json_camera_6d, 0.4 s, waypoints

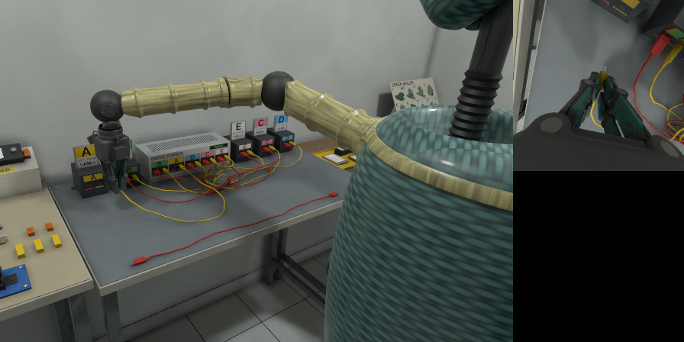R -405 39 1103, -5 91 42, 70 -26 67, 11. Base. Camera 598, 6 -91 -41
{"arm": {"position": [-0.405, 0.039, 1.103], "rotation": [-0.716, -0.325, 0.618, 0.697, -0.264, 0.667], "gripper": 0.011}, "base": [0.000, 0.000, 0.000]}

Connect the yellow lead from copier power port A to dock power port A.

{"arm": {"position": [-0.455, 0.029, 1.135], "rotation": [-0.592, -0.372, 0.715, 0.804, -0.204, 0.559], "gripper": 0.000}, "base": [0.000, 0.000, 0.000]}
